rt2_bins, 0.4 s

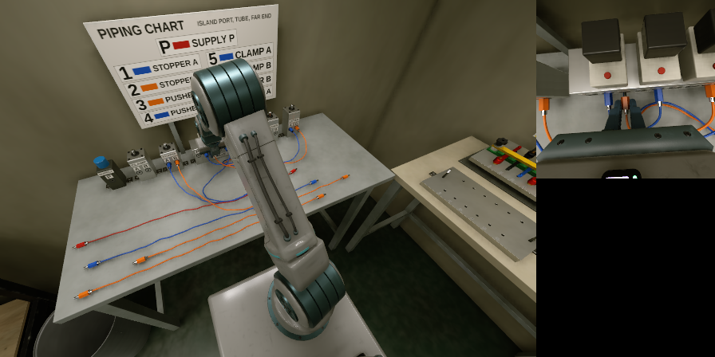R 667 64 59, 41 1 -91, 2 -100 0, 13. Base. Head -24 49. Camera -6 118 639, 60 -27 -76, -41 -91 0

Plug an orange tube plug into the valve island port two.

0 137 128 128 128 128 128 255 128 128 128 128 128
